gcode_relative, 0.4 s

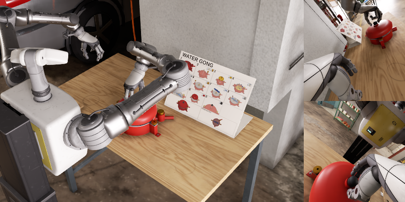R 511 -17 151, 0 1 -100, -100 0 0, 39, tips 14 23 134, 25 78 135, 7 79 135, -11 43 71. L 608 402 177, 0 0 -100, -49 87 0, 49, tips 13 -18 134, 25 -84 135, 7 -83 135, -11 -43 71. Base. Camera -487 -1056 1273, 57 54 -62, 66 -75 -3

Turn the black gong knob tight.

T1 G91 G1 X-1.4 Y0.0 Z-0.2 A-0.2 B0.1 C35.3 S38.8
